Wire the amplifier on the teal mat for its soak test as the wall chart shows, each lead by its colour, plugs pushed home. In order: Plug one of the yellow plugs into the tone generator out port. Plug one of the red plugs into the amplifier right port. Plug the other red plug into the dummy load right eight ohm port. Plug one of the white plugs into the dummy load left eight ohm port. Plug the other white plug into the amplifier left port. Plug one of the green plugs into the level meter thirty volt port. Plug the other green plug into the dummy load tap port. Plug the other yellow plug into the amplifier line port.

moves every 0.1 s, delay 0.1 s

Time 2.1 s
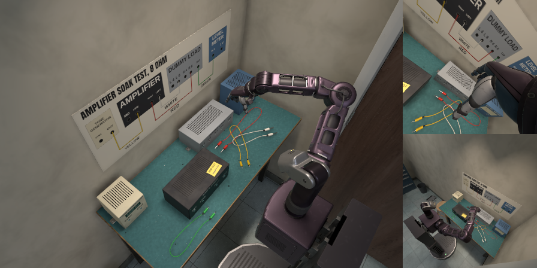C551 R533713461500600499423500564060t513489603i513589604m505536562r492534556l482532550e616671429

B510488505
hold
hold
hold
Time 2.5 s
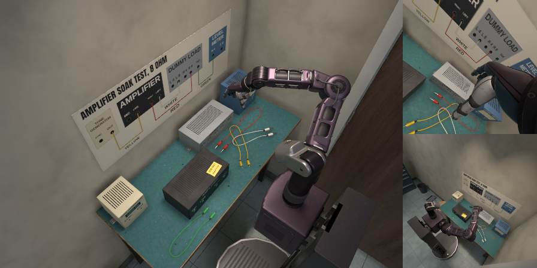C551 R532713464500600500423500563060t513489603i513589604m505536562r492534556l482532550e616671434

hold
hold
hold
hold
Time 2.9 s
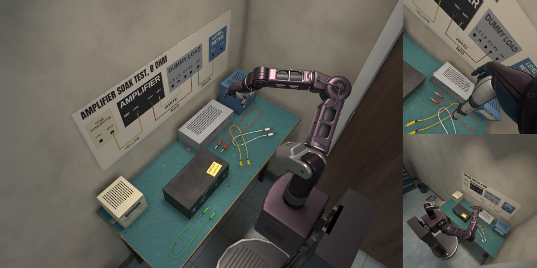C551 R532713464500600500423500563060t513489603i513589604m505536562r492534556l482532550e616671434

R500500498t500501500i500499500
R502507497500498500500t500508501i499491500
R505516496499495501500t500511497i500488495
R509530495498491502500t500514491i500484488
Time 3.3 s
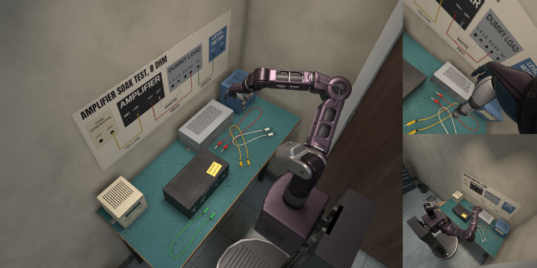C551 R533714463500600500421500562053t513494604i513583604m505536562r492534556l482532550e616672434

R512541493497488502500t500513487i500488488
R515551492496485502500t500511489i500490492
R515554492496484502500t501511494i501490497
R516557491496484502500t501511497i501491499
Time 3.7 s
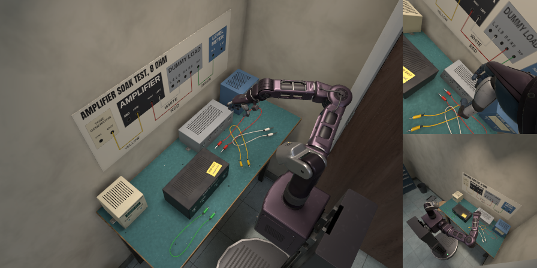C551 R538732461497600495412500547029t513510592i513567592m505536562r492534556l482532550e624686438

R516557491495483502500t501511499i501495499
R514557490495483502500i501495500e510597497
R514558491495483501500t499498500i500497499e504588489
R516557492495484500500t500503499i501491497m500500498r500500498l500501498e504562484
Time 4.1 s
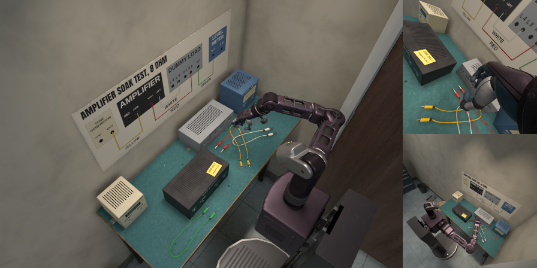C551 R545758457496599487403499523013t514521590i514558591m505536562r492534556l482532550e631728438

R516556491495484500500t500499500i500498500m500501500r500500499l500501500
R515556491495484500500t501502500i500500501m500500501r501500500
R515557491495483500500t500502499i500498500m500500501r500500501
R514554492496484499500t501510497i502491496m500500498r500500498l500500498
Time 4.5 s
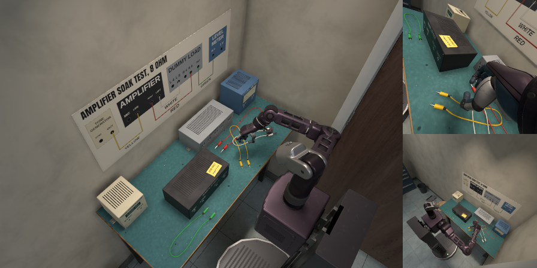C551 R551778454499598480400499503012t514521590i515555591m505537562r492534555l482533550e632741433

R513549493496486499500t500501500i500501500m500501500r499500500l500499500e497510497
R510536495497489499500i499504502m500500501e497503500
R507524497498492500500l500500501e497503500
R503512498r500500501
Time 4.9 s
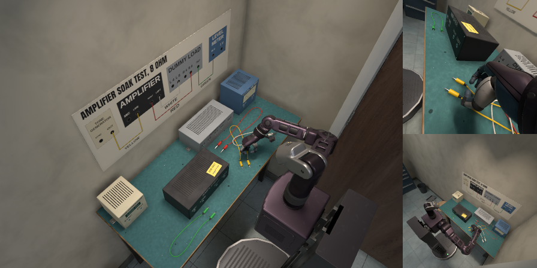C551 R556795451504597475401500485009t514524590i515555591m505537562r491534555l482532550e631746431

hold
R499500499
hold
hold
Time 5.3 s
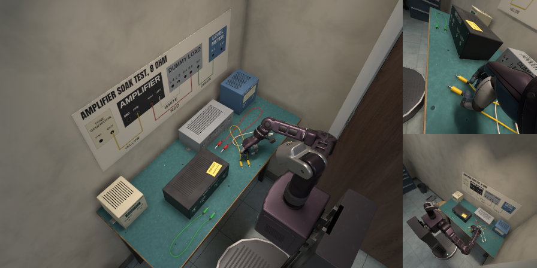C551 R556798451504597474401499483011t514523590i514556592m505536563r491534555l482533550e630747431

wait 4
R499499499
hold
hold
hold
R499503498t500501500i500498499
R499507496t501505499i501494498m500500498r500500498l501500499
R500513493500501499500t500502500i500497499m500500499r501500500l501500500
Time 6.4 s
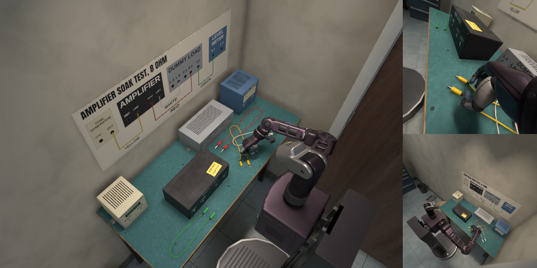C551 R556798451504597474401499483010t514523590i514556592m505536563r491534555l482533550e630748431

R500517492t501506498i501494498m500500498r500500498l500500499
R500520492t500499501i500502501m500500501r500500501l500500501
R499520494501501500500t500498501
R499517496
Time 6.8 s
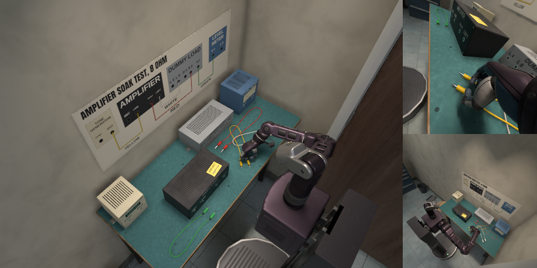C551 R556804448504597474401500484003t515528589i515551590m505536561r492534554l482533549e630751429

R500511498
R499506499
hold
hold
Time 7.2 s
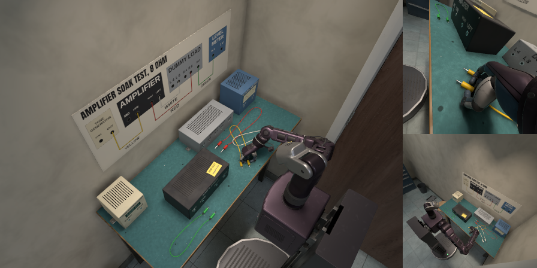C551 R556809448504597475401500485008t515524591i515554591m505536562r492534555l482533550e630754427

hold
Rt500505500i500495500
hold
hold
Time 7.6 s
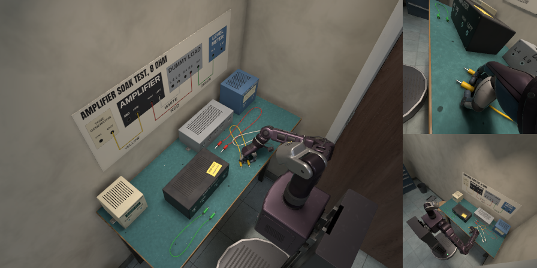C551 R556809448504597475401500485005t515526591i515552592m505536562r492534555l482533550e630754427

Ri501495500
Rt500500498i500497498
Rt501507495i502491494m500500498r500500498l500500498
Rt502514491i503486490m500500497
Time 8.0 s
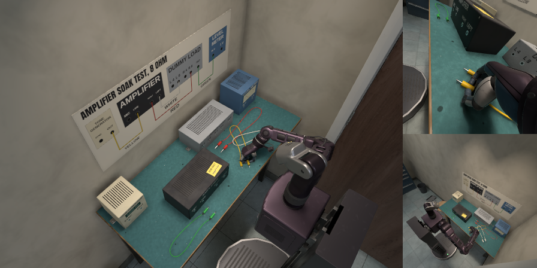C551 R556809448504597475401500485002t514527590i515549591m505536562r492534555l482533550e630754427

Rt502515491r500500497l501500498
Rt502516492i503486492m500500497l501500498
Rm500500497r500500498
Rr500500498l500500498
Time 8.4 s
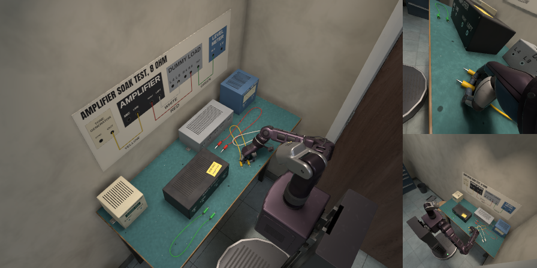C551 R556809448504597475401500485000t515529589i516547590m505536559r492534553l482533548e630754427

Rm500500497r500500498l500500498
hold
Rm500500497r500500498l500501498
R500495499
R500487500
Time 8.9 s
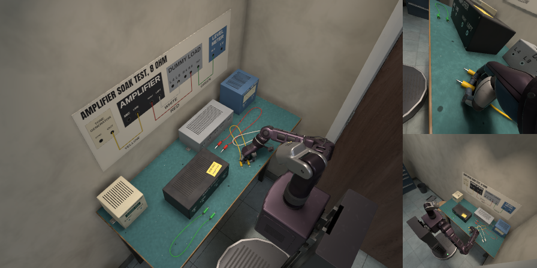C551 R556809448504597475401500485000t515530589i516548591m505536554r492533550l482534545e630753428

R499475502498503500500m500501499r500501498l500501498
R497463506495506499500
R496455512491511499500
R494452518488515500500
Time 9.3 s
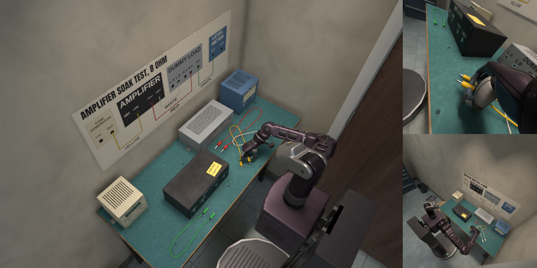C551 R556800449503596472401500489000t515530589i516548591m505537553r492534548l482535543e631749429

R493453521485519501500i503485491r500501499
R493453523484520502500
R493453523484521502500
R493454522484521503500
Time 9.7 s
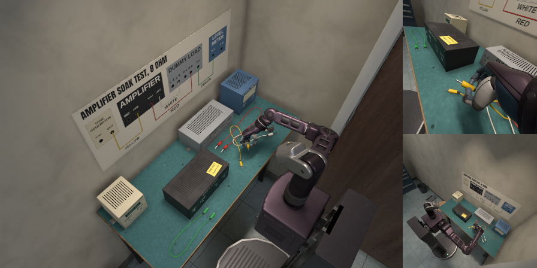C551 R553781456494589455401499513000t515529589i516547591m505537553r492535547l482535543e631742434

R494453523484521505500
R494455522485521506500
R494455522486521507500e502488503
R494454521486521508500e503489502
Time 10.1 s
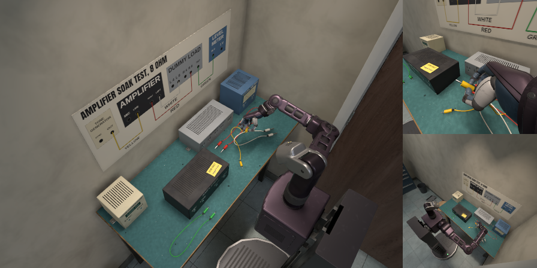C551 R550762466473576441409500541000t515529589i516547591m505537553r492535547l482535543e630737436

R495454521486521510500e503492501
R494455520487521511500
R494455520488521511500
R494455520489521512500
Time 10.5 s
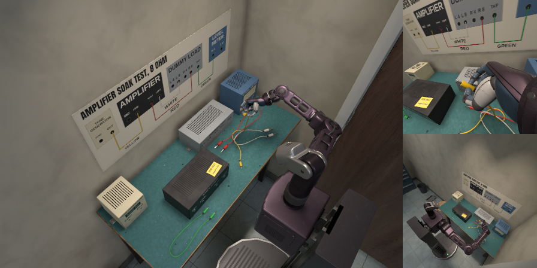C551 R547743474447559439425500566000t515529589i516547591m505537553r492535547l482535543e631733437

R494454520490521513500
R494455519491521514500
R493454519492521514500
R493455518493521515500
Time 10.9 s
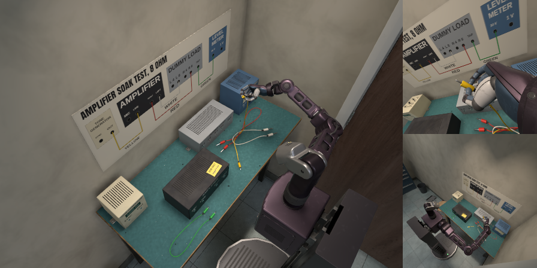C551 R544722484419537454450499587000t514529589i516547591m505537553r492535547l482535543e632731437

R493454517494521515500
R494453516495520514500
R494449514497516512500
R495446509498511509500
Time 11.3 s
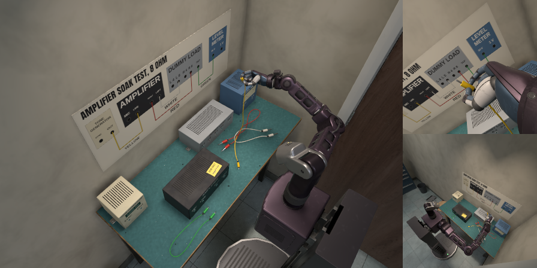C551 R541703492404517476476499597000t514529589i516547591m505537553r492535547l482535543e633723438

R497442505499507506500
R499439501
R499437499
R499435498e489451501
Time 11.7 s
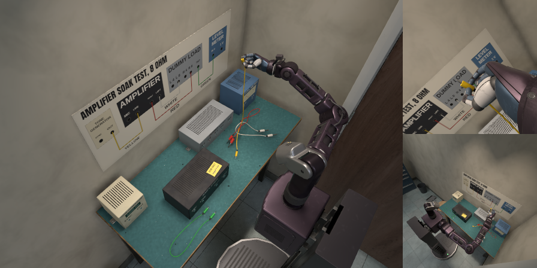C551 R540682495402510484484499599000t514529589i516547591m505537553r492535547l482535543e631712440

R499436498
R499437499
R500438499
R499441498
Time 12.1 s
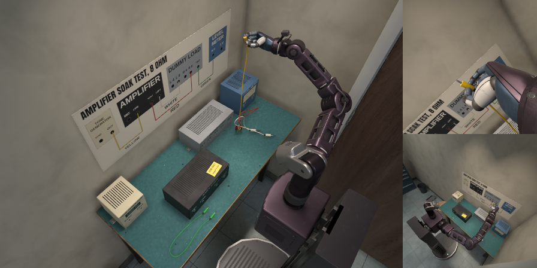C551 R540656495402510484484499599000t514529590i516547591m505537553r492535547l482535543e626692439

R499451498t504515492i503485490r499501500
R499463498
R499478499
hold
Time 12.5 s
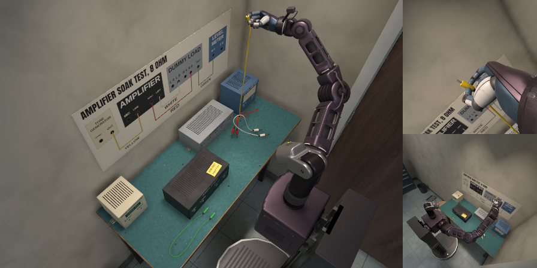C551 R540637495402510484483499599000t515529590i516547591m505537553r491536547l482535543e618677437

hold
R500500499
hold
hold
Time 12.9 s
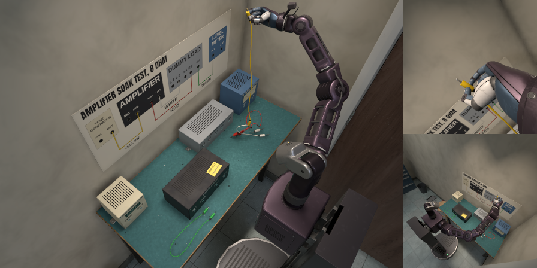C551 R540634495402510484484499599000t516529590i516547591m505537553r491536547l482535543e616675437

hold
hold
hold
hold
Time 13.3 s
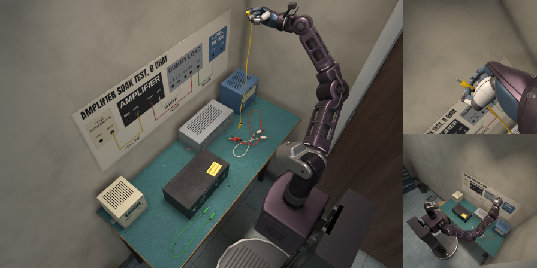C551 R540634495402510484484499599000t516529590i516547591m505537553r491536547l482535543e616675437

hold
hold
hold
hold
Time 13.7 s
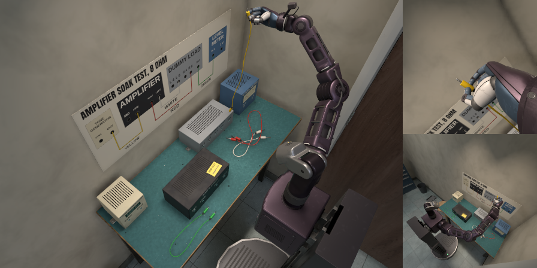C551 R540634495402510484484499599000t516529590i516547591m505537553r491536547l482535543e616675437

hold
hold
hold
hold
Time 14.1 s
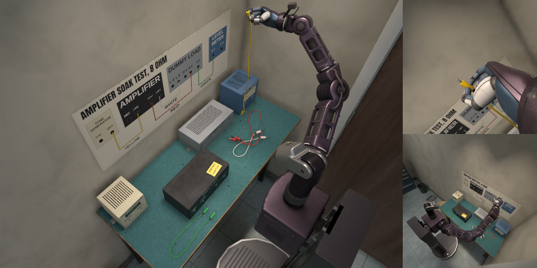C551 R540634495402510484484499599000t516529590i516547591m505537553r491536547l482535543e616675437

hold
hold
Rt501515492
hold
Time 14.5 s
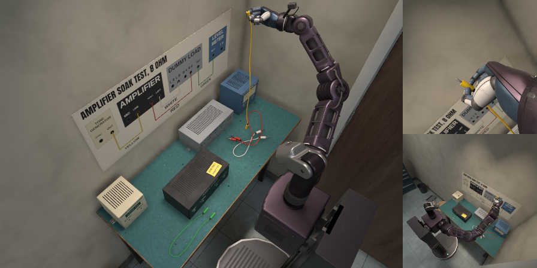C551 R540634495402510484484499599000t516529590i516547591m505537553r491536547l482535543e616675437

hold
hold
hold
hold
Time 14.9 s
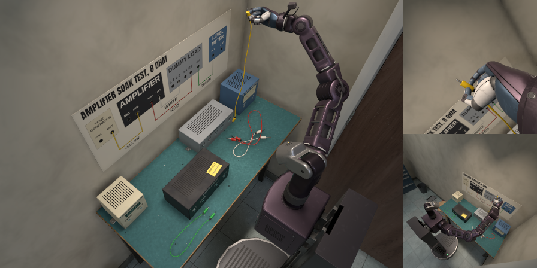C551 R540634495402510484484499599000t516529590i516547591m505537553r491536547l482535543e616675437

hold
hold
hold
hold
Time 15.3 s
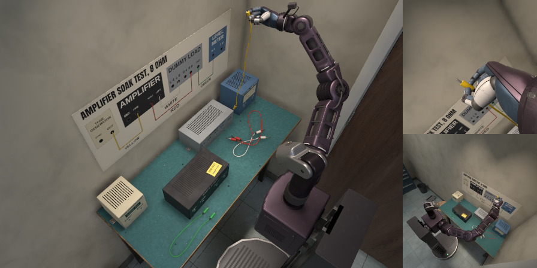C551 R540634495402510484484499599000t516529590i516547591m505537553r491536547l482535543e616675437

hold
hold
hold
hold
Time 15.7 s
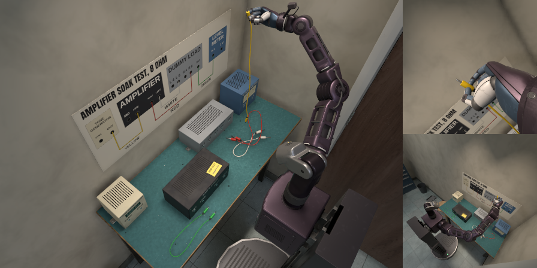C551 R540634495402510484484499599000t516529590i516547591m505537553r491536547l482535543e616675437

hold
hold
hold
hold
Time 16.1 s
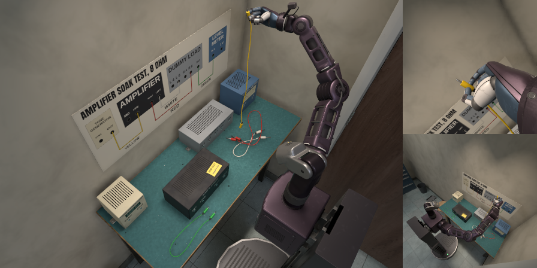C551 R540634495402510484484499599000t516529590i516547591m505537553r491536547l482535543e616675437

hold
hold
hold
hold
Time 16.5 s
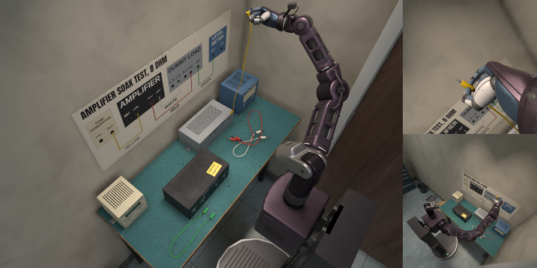C551 R540634495402510484484499599000t516529590i516547591m505537553r491536547l482535543e616675437

hold
hold
hold
hold
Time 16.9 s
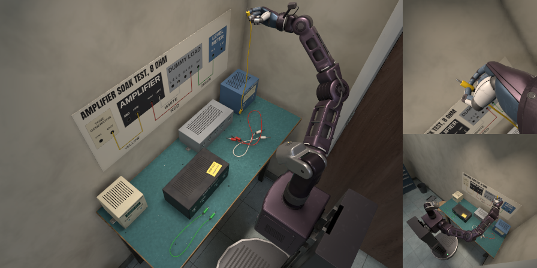C551 R540634495402510484484499599000t516529590i516547591m505537553r491536547l482535543e616675437

hold
hold
hold
hold
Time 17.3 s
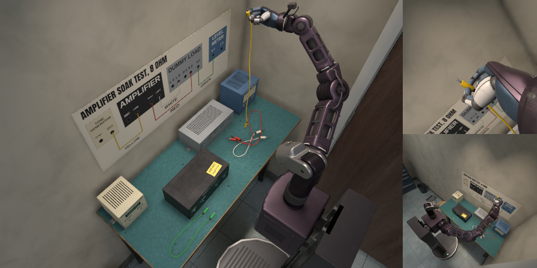C551 R540634495402510484484499599000t516529590i516547591m505537553r491536547l482535543e616675437

hold
hold
hold
hold
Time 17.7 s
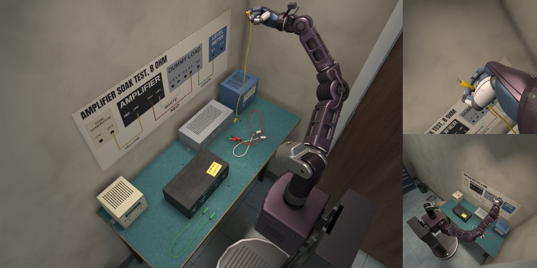C551 R540634495402510484484499599000t516529590i516547591m505537553r491536547l482535543e616675437

hold
hold
hold
hold
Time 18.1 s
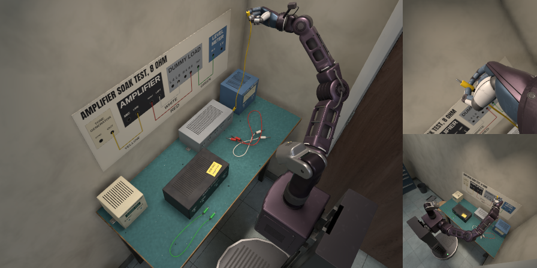C551 R540634495402510484484499599000t516529590i516547591m505537553r491536547l482535543e616675437

hold
R499497498t501514493i504485489
R499492498e499494501
R499484498e500486501
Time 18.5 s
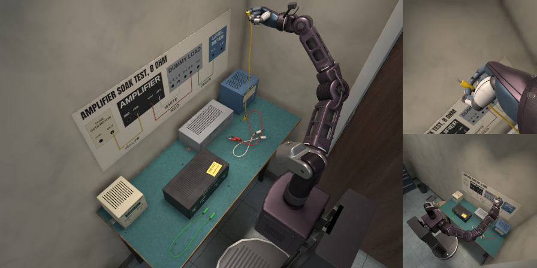C551 R540634495402510484484499599000t515529590i516547591m505537553r491536547l482535543e616674437

R499477498e500479501
R500472498e497474500
R500473498e497475500
R499475499e498477500
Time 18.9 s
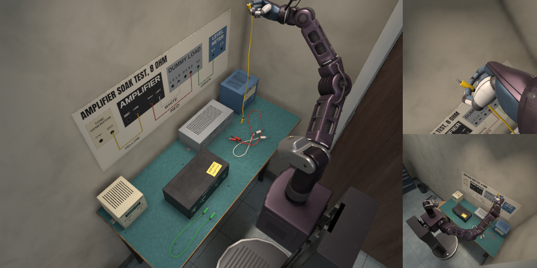C551 R540626495402510484484499599000t515529590i516547591m505537553r491536547l482535543e615667437

R499478499e500478501
R499477498e500478500
R500478498e500479500
R499479498e500480501
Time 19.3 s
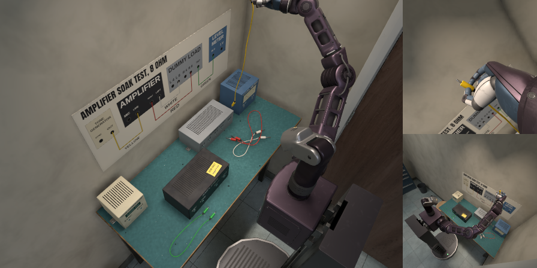C551 R540616495402510484484499599000t515529590i516547591m505537553r491536547l482535543e615658436

R499478498e500479501
R499478498e501479501
R499481498e503481501
R499487498e504486501
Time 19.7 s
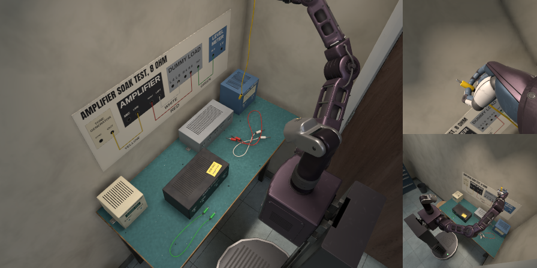C551 R540606495402510484484499599000t515529590i516547591m505537553r491536547l482535543e615647437

Re503494501
R500499499
hold
hold
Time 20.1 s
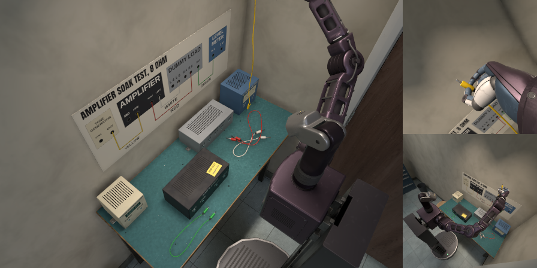C551 R540604495402510484484499599001t515529590i516547591m505537553r491536547l482535543e616646437

hold
hold
B500501501
B500506504
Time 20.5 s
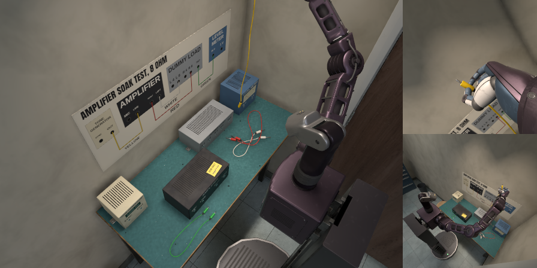C551 R540604495402510484484499599000t515529590i516547591m505537553r491536547l482535543e616646437

R499499498 B500514509
B501523514
B501532520
B501541525
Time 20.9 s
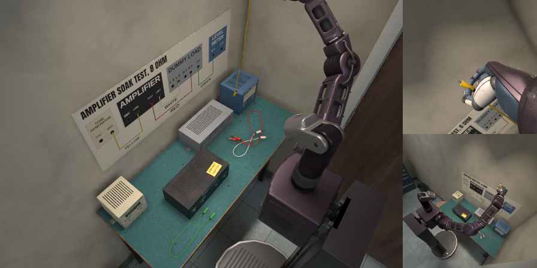C551 R534605491402509482481499598001t515529590i516547591m505537553r491536547l482535543e610646433

B501549530
B501555534
B501560538
B501565541
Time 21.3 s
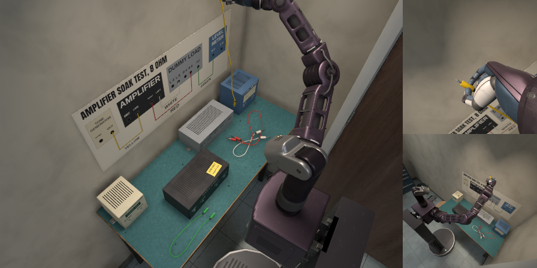C551 R503604468404510472472499596001t515529590i516547591m505537553r491536547l482535543e582646416

B500568543
B500570544
B500571545
B501573545
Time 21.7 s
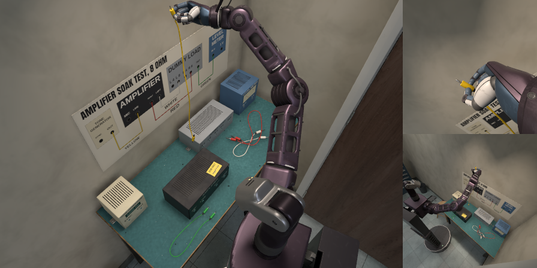C551 R473604439408510462461499592001t515529590i516547591m505537553r491536547l482535543e561646400

B501571544
B500568543
B500564540
B501561538
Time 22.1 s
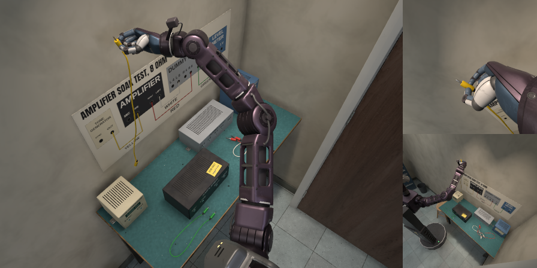C551 R441604401414510450450499586001t515529590i516547591m505537553r491536547l482535543e533646374

B501554534
B501547530
B501541525
B501532520
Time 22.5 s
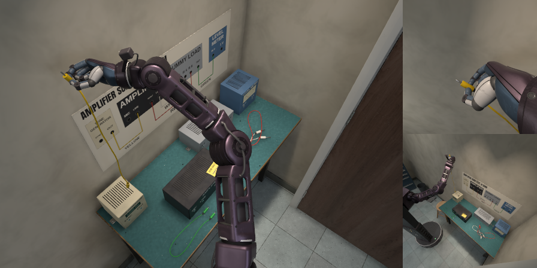C551 R418604366420510441440499580001t515529590i516547591m505537553r491536547l482535543e512646347

B500523515
B500514509
hold
hold
